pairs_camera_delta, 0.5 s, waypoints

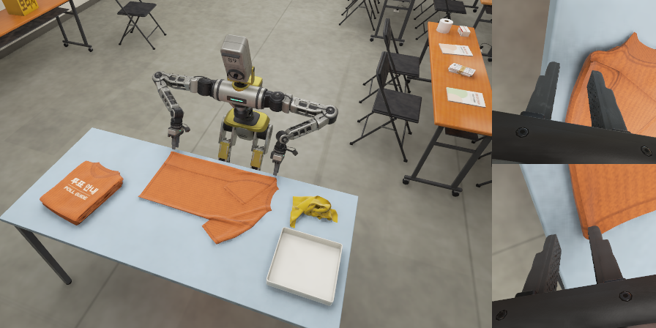R -427 -107 2024, -13 90 41, -30 36 -88, 30. L 169 44 1885, -13 90 42, -30 36 -88, 30. Base. Camera 1430, 1 -69 -72

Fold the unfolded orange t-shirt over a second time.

R: position x=-2 y=-29 z=-39 rotation rx=+13.4 ry=+3.4 rz=-3.2 grip=+5 | L: position x=-2 y=-28 z=-39 rotation rx=+13.8 ry=+3.4 rz=-3.1 grip=+4
